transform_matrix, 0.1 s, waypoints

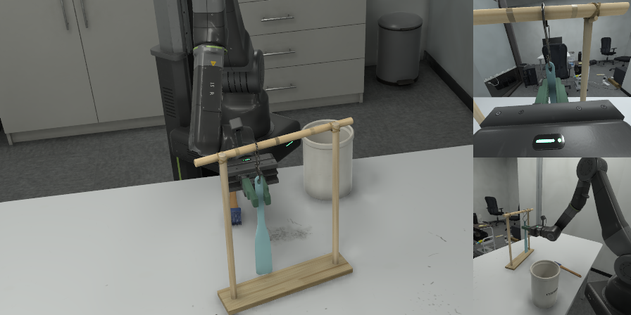R 486 -475 976, 78 -62 1, -62 -78 0, 12. Camera 1123 -1253 1677, -57 64 -52, 78 63 -8
matrix: -0.009 -0.623 0.782 0.486 0.002 -0.782 -0.624 -0.475 1.000 -0.004 0.008 0.976; gripper: 0.012

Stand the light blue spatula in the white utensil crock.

matrix: 0.089 -0.624 0.776 0.481 -0.074 -0.782 -0.619 -0.470 0.993 -0.002 -0.116 0.979; gripper: 0.000
